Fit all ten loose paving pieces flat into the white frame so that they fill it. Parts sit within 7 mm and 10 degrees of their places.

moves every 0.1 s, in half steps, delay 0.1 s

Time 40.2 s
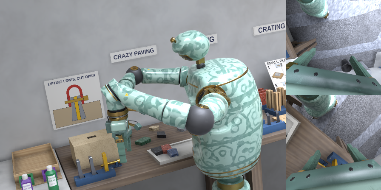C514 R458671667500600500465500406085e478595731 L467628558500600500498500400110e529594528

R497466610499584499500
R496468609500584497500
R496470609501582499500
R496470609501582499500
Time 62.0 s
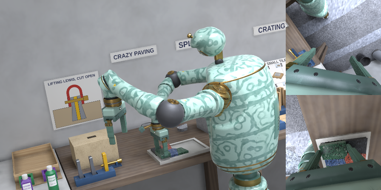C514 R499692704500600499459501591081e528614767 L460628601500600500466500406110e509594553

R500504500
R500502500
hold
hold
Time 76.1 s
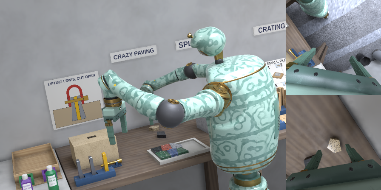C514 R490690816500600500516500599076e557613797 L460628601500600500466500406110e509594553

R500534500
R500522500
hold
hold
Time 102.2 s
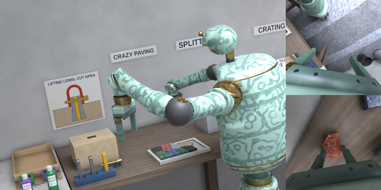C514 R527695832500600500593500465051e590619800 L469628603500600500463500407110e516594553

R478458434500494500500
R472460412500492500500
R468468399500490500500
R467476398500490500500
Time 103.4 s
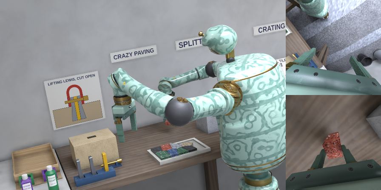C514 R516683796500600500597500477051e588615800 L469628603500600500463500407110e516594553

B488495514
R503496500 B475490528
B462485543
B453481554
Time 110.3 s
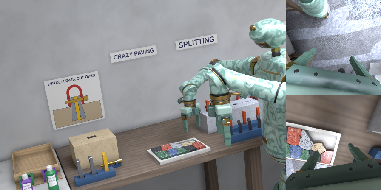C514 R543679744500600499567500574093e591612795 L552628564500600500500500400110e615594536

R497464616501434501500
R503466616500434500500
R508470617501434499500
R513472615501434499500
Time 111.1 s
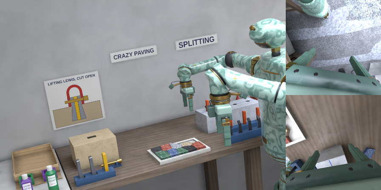C514 R546666796500600499473501596093e617605807 L552628564500600500500500400110e615594536

R542498613501432499500
R547508609501432499500
R548520604500434500500
R551532602500436500500
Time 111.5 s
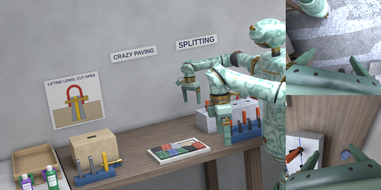C514 R555667820500600499429501571093e626606808 L552628564500600500500500400110e615594536

R553544598503438500500
R552554590503442500500
R547558579500450500500
R536556564500460500500
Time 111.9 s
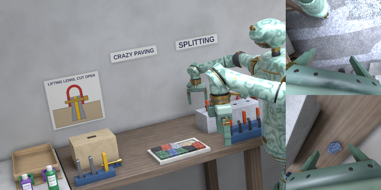C514 R566677841500600499406500533093e630607809 L552628564500600500500500400110e615594536

R522542539503474500500
R510528518503488500500
R504512504
hold
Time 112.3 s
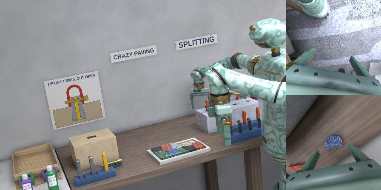C514 R570685849500600500402500517093e627609808 L552628564500600500500500400110e615594536

R500500500
hold
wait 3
R499518496
R497536494
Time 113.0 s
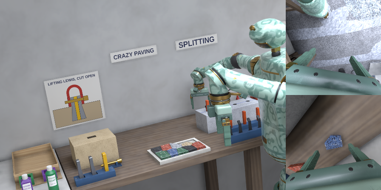C514 R570686849500600500402500518093e627609808 L552628564500600500500500400110e615594536

R499542496
R500540500499500501487
R500532500
R501522499
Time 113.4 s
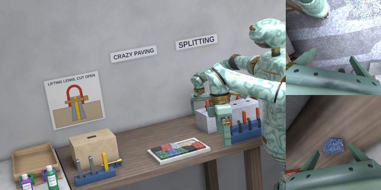C514 R570695848500600500402500517093e623611808 L552628564500600500500500400110e615594536

R501510499
hold
hold
hold
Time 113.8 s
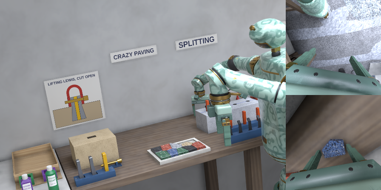C514 R570698848500600499402500517080e622612807 L552628564500600500500500400110e615594536

R500500500
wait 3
R500498500500500500460
R500498500500500500460
R500498500500500500490
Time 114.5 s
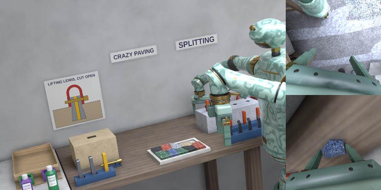C514 R570698848500600499402500517068e622612807 L552628564500600500500500400110e615594536

R500498500500500500490
R500498500500500500490
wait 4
R501490499
R501480499
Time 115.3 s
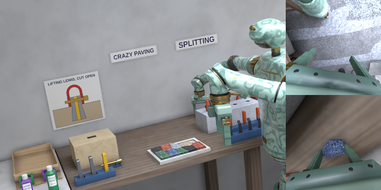C514 R570697848500600499402500517068e622612807 L552628564500600500500500400110e615594536

R497474497501502499500
R492468488501504499500
R479450471500508500500
R464434451499514501500
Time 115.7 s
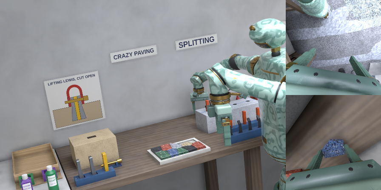C514 R569691846501600500402500520068e624610808 L552628564500600500500500400110e615594536

R451426437500520500500
R443424425500524500500
R440424419500526500500
R443426416499526501500
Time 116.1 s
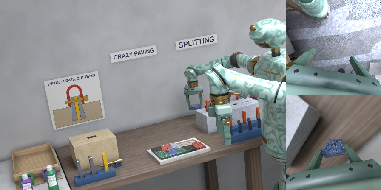C514 R558675832500600500406500535068e626608808 L552628564500600500500500400110e615594536

R446436411499526501500
R447446405499528499500
R450466400499530499500
R456488392499530501500e457494491
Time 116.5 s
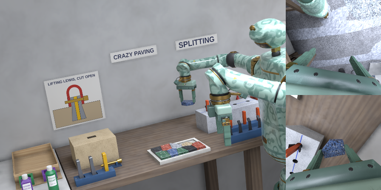C514 R546662811500600500416500554068e620606807 L552628564500600500500500400110e615594536

R462508386499530501500e461494490
R470522387499532501500
R479534384500532500500
R486540383500530500500
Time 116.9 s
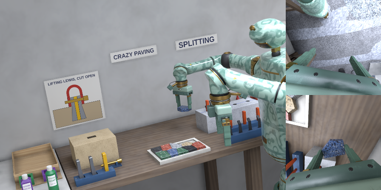C514 R539665786500600500431500573068e611605805 L552628564500600500500500400110e615594536

R496542385499530501500
R502544385499530501500
R504546386499530501500
R507548388499528501500
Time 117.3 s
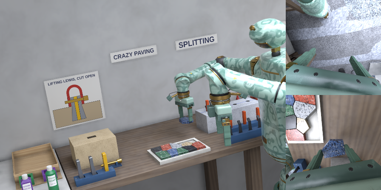C514 R539675761500600500450500586068e601609800 L552628564500600500500500400110e615594536

R509548403499524501500
R510548421500520500500
R507538451500512500500
R505526476497506500500
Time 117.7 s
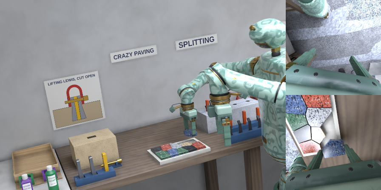C514 R541685741500600501465500594068e591616793 L552628564500600500500500400110e615594536

R503512492
R501502499500500500500
hold
hold
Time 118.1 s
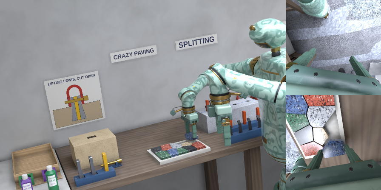C514 R541688739500600500466500594068e589618792 L552628564500600500500500400110e615594536

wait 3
R500500500
R500502500
R500506500
R500508500
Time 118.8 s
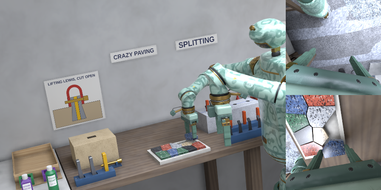C514 R541688739500600500466500594068e589618792 L552628564500600500500500400110e615594536

R500508500
R500508500
R501508499
R502508496
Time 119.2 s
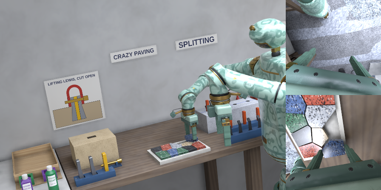C514 R541691739500600500466500594068e589619791 L552628564500600500500500400110e615594536

R502508496
R500508497
R501506499
R501502499499500501500
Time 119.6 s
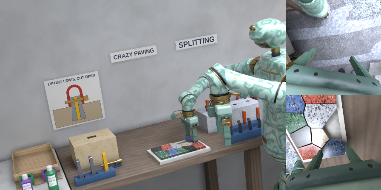C514 R541693739500600500467500594068e588620791 L552628564500600500500500400110e615594536

R501500499
hold
hold
R501500501500500500510
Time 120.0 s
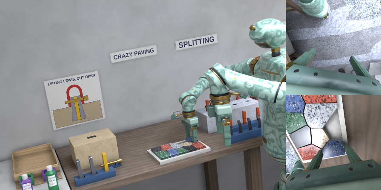C514 R541694738500600499467501594068e589621791 L552628564500600500500500400110e615594536

R501500501500500500507e497492500
hold
hold
hold
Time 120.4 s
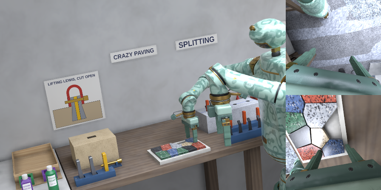C514 R541694739500600499467501594075e588620791 L552628564500600500500500400110e615594536

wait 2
R500484500
R501470501
R505468506501502499500
R512468516501506499507
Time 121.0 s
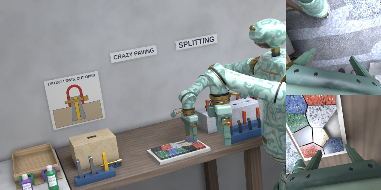C514 R541690739500600499467501594075e589618792 L552628564500600500500500400110e615594536

R525452534500512500500
R537436553500518500500
R546424566500522500500
R552422572500524500500
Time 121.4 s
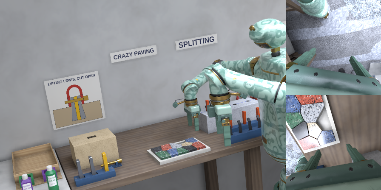C514 R547678748500600500477500597082e596613798 L552628564500600500500500400110e615594536

R554422575500526500500
R553424576500526497500
R554424578500528497500
R555428579500528497500
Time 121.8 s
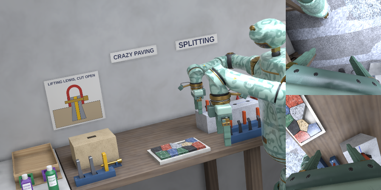C514 R558661765500600500496500600082e615607806 L552628564500600500500500400110e615594536

R561444585501528499500
R563462591501530499500
R567478595500532500500
R569492597500534500500
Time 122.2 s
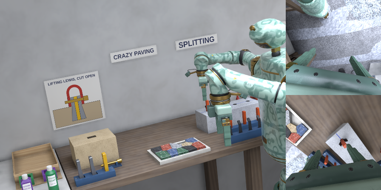C514 R571650784499600500518500598082e636605809 L552628564500600500500500400110e615594536

R570500598500534497500e586506487
R569506600500534497500e577510484
R566518600501532499500e567508482
R567532598501532499500e559506482
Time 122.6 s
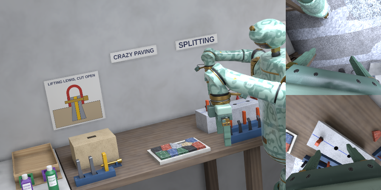C514 R585651806500600499543501590082e655607807 L552628564500600500500500400110e615594536

R567542595501532499500e551508481
R565548593501532499500e539512484
R563550591501530499500
R563550591503530500500
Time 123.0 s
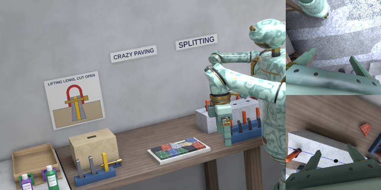C514 R599660826500600499563501577082e667609803 L552628564500600500500500400110e615594536

R565552593503532500500
R565554593501532499500e503518497
R562554592501530499500e491524502
R559554589503528500500e483522508
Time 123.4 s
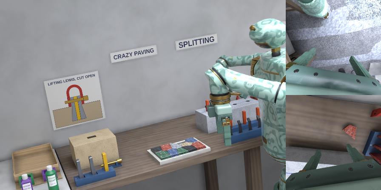C514 R612672846500600499580501560082e669612802 L552628564500600500500500400110e615594536

R555556579503526500500e477522510
R545554565503522497500
R528540540503512497500
R513526520503506500500
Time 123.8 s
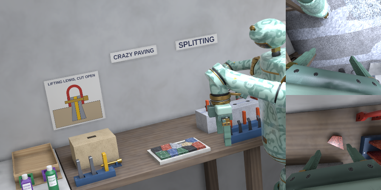C514 R622683862500600499589500545082e664616803 L552628564500600500500500400110e615594536

R505512509
hold
R501500501
hold
hold
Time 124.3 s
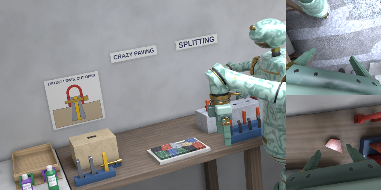C514 R624686864500600500590500544082e663617804 L552628564500600500500500400110e615594536

hold
hold
R496518498
R492536497
R494542500
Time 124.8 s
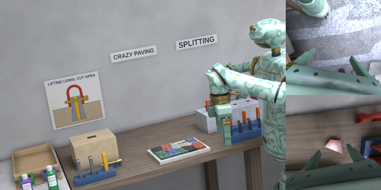C514 R623689863500600500590500544082e662618804 L553628564500600500500500400110e615594536

R497540500500500500493
R500530500
R500520500
R500510500e499514496
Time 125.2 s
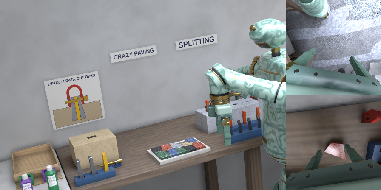C514 R622697863500600500590500544075e659621804 L552628564500600500500500400110e615594536

R500502500e502512496
hold
hold
hold
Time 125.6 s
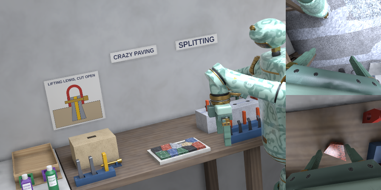C514 R622697863500600500590500544075e659623804 L552628564500600500500500400110e615594536

hold
R501500499500500500460
R501500499500500500460
R500500500500500500460
R500498500500500500490
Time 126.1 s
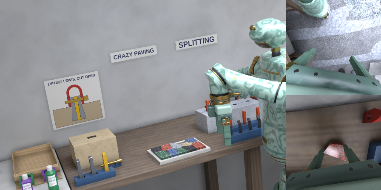C514 R622697863500600500590500544063e659623804 L552628564500600500500500400110e615594536

R500498500500500500490
R500500500500500500490
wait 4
R500490500
R500480500
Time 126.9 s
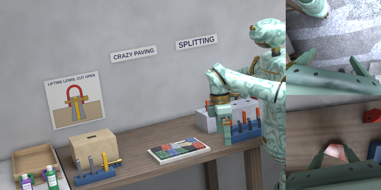C514 R622697863500600500590500544063e659623804 L552628564500600500500500400110e615594536

R499474496500496500500
R493468490500492500500
R480452475500478500500
R465436456500462500500
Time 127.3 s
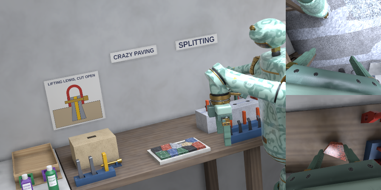C514 R621691862500600500587500548063e661620804 L552628564500600500500500400110e615594536

R451428439500448500500e526470496
R443426428497438500500e516472497 Le503496500
R440426425497434500500
R437428425497434500500
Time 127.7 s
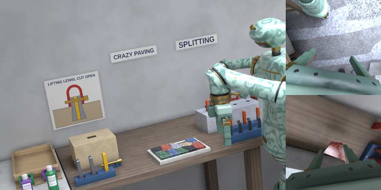C514 R610675848500600500560500580063e667614803 L553628564500600500500500400110e615593536

R436430420499432501500
R435434419499430501500e483478508
R433438417499430499500e473484511
R432442416499428499500e464482514
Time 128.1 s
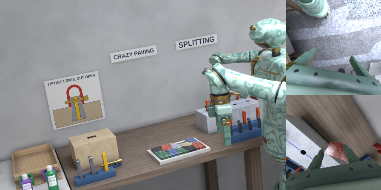C514 R597661830500600501513499599063e666607803 L553628564500600500500500400110e615593536

R431444414497426500500e452482516
R429448413499426501500e447486516
R429458413499426501500e434492516
R428468411499422499500e426500516
